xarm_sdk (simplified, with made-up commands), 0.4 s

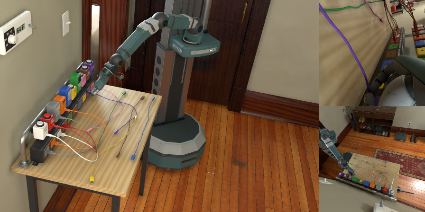R 231 -769 30, -35 -42 -84, 75 -66 2, 0, tips 20 37 105, 19 57 106, 6 43 75. Base. Camera 1966 -1480 1216, -69 47 -55, 50 86 11
arm.set_servo_cartesian([230.6, -769.1, 29.7, 178.6, 33.1, 47.9])
arm.set_gripper_position(0)
arm.move_thumb(20.0, 36.6, 105.4)
arm.move_index(18.8, 57.0, 106.4)
arm.move_middle(6.5, 43.4, 74.6)
base.move(0.0, 0.0, 0.0)

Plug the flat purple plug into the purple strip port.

arm.set_servo_cartesian([227.8, -771.8, 29.9, 178.3, 33.1, 47.5])
arm.set_gripper_position(17)
arm.move_thumb(13.5, 34.9, 107.4)
arm.move_index(17.8, 59.1, 108.5)
arm.move_middle(6.6, 43.5, 74.3)
base.move(-0.1, 0.0, -0.1)
